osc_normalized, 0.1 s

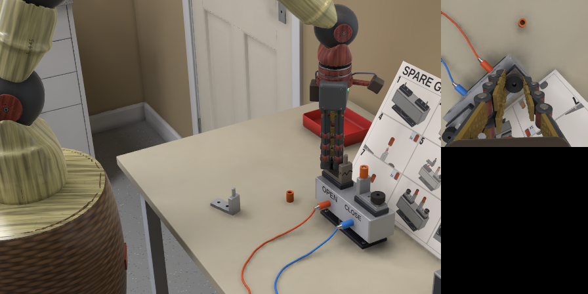R 644 57 130, 0 0 -100, 33 94 0, 25. Base. Camera 308 -1229 871, 7 88 -47, 99 -11 -5

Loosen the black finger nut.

[-0.002, 0.000, -0.005, 0.000, -0.002, -0.073, 0.40, 0.000, 0.000, 0.000]
